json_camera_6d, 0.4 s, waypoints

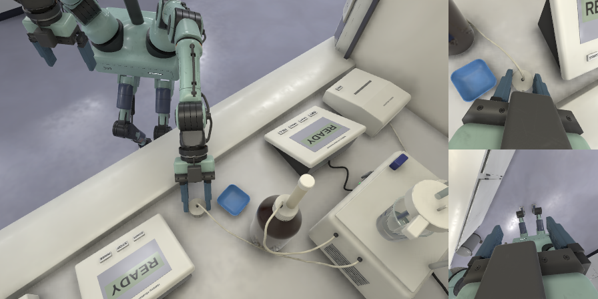R -387 -222 709, -4 52 85, -99 -12 2, 94. L -68 140 708, 4 97 26, -99 6 -9, 45. Camera 709, 4 -52 -85
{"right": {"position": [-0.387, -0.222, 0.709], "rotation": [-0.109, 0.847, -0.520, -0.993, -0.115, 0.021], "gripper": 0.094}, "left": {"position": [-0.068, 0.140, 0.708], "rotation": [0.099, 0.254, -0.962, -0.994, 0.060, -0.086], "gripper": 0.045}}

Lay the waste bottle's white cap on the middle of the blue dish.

{"right": {"position": [-0.387, -0.222, 0.709], "rotation": [-0.109, 0.847, -0.520, -0.993, -0.115, 0.021], "gripper": 0.094}, "left": {"position": [-0.065, 0.131, 0.695], "rotation": [0.100, 0.253, -0.962, -0.994, 0.061, -0.087], "gripper": 0.034}}
